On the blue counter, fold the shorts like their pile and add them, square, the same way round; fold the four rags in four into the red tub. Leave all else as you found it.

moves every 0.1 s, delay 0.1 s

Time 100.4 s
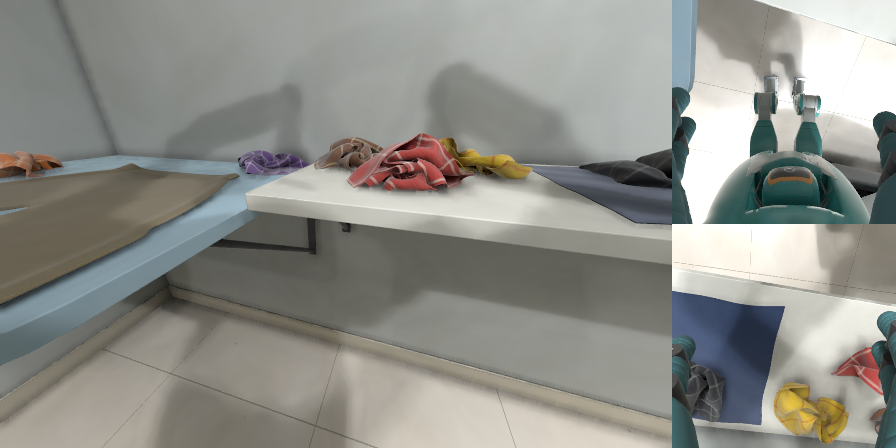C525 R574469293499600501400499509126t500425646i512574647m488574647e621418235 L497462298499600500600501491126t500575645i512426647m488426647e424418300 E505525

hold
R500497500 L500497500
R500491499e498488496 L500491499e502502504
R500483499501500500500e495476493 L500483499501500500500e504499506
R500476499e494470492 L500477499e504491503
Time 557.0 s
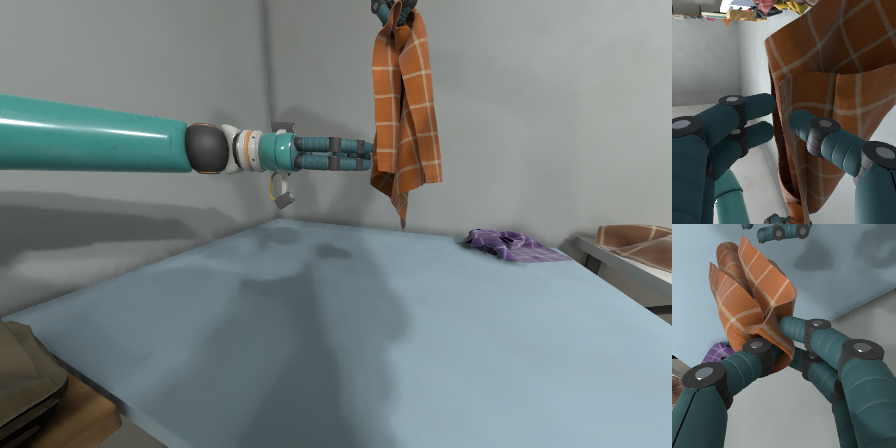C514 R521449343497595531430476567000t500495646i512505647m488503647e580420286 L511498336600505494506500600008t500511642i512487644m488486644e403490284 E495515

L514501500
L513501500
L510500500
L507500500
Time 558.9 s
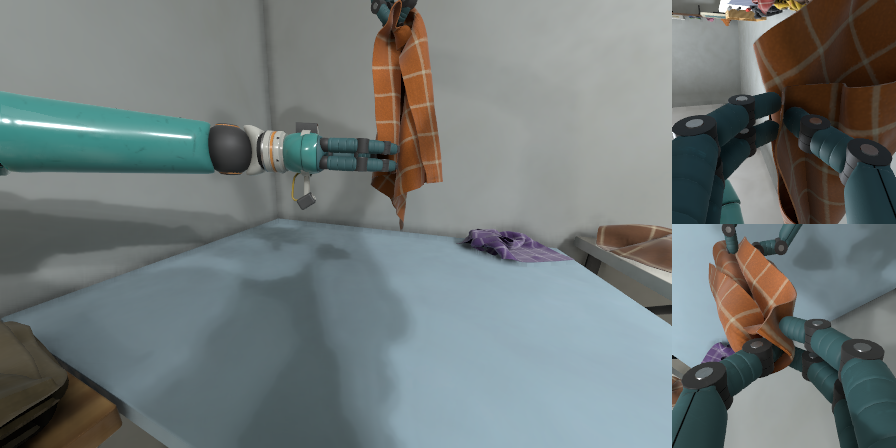C514 R520449343497595531430476567000t500495646i512505647m488503647e580420286 L518499336600505494506500600000t500507646i512491647m488491647e408490286 E495515

Li500506500m500506500
Lt500497499i500507499m500507499
Lt500495498i500504498m500503498
Lt500484492i500512494m500511494
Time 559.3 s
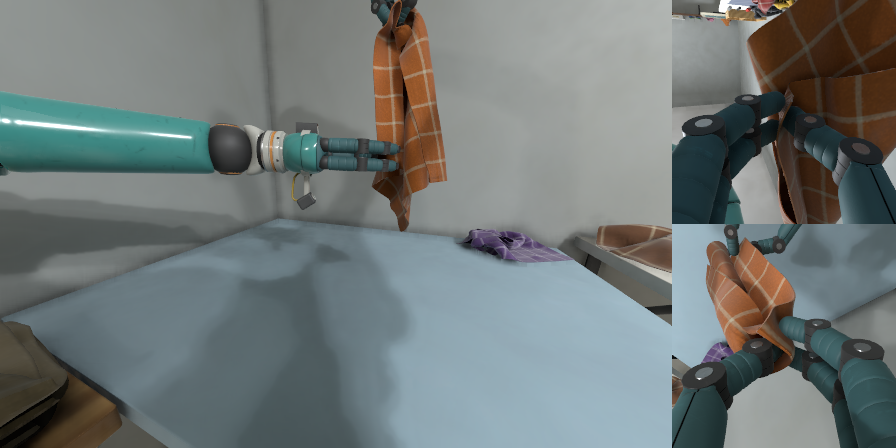C514 R520449343497595531430476567000t500495646i512505647m488503647e580420286 L518499336600505494506500600000t500506647i512493648m488493648e408490286 E495515

Lt500474485i500520490m500519490
Lt500468478i500526485m500525486
hold
Lt500471480i500524486
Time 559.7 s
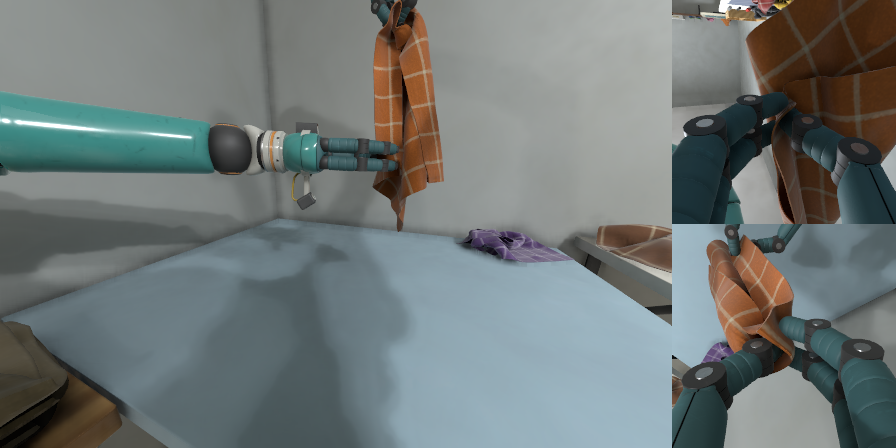C514 R520449343497595531430476567000t500495646i512505647m488503647e580420286 L518499336600505494506500600000t500503646i512495647m488495647e408490286 E495515

Lt500472481
hold
hold
hold
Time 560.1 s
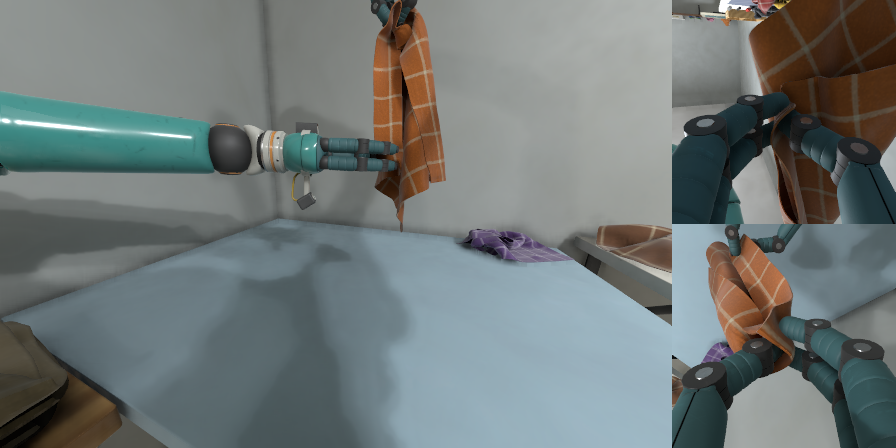C514 R520449343497595531430476567000t500495646i512505647m488503647e580420286 L518499336600505494506500600000t500502645i512495647m488495647e408490286 E495515

hold
hold
hold
hold
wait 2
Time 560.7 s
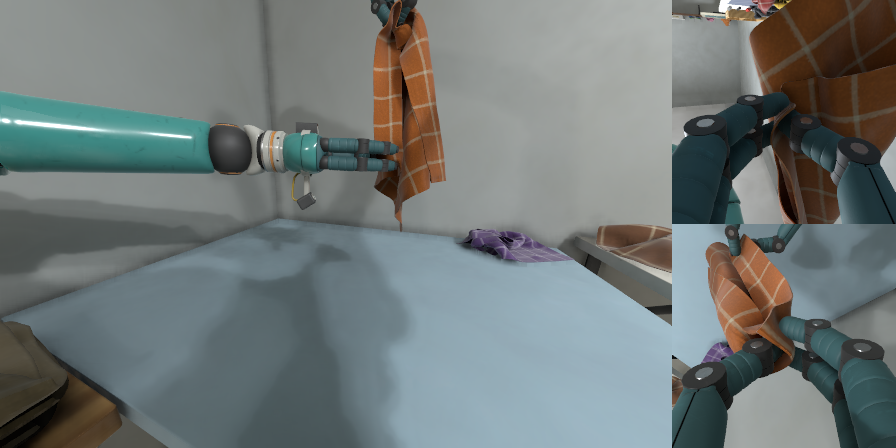C514 R520449343497595531430476567000t500495646i512505647m488503647e580420286 L518499336600505494506500600000t500502645i512495647m488495647e408490286 E495515

hold
hold
hold
R501501500499502503500e505499497 L492497500501499504500
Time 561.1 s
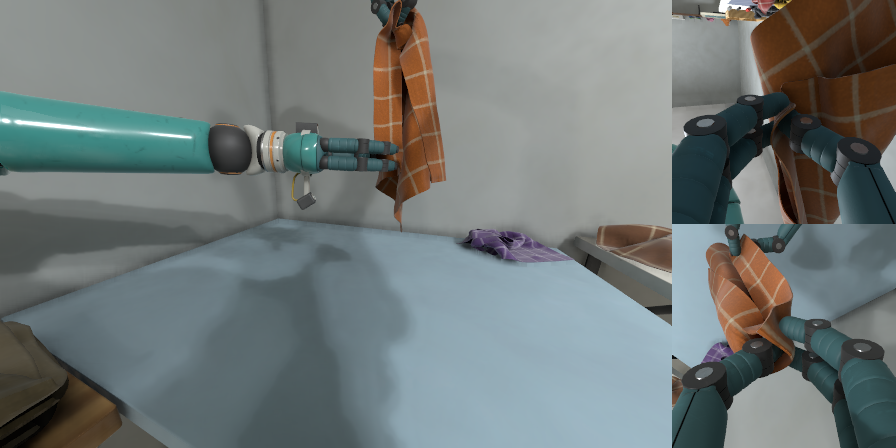C514 R520449343497595531430476567000t500495646i512505647m488503647e580420286 L518499336600505494506500600000t500502645i512495647m488495647e408490286 E495515

R503503500498504507500 L484492500502497508500
R505505499496506510500 L475486500502496511500
R507508500494508513500 L469484500502495514500e473453491
R508508501494508515500 L466483501503494516500
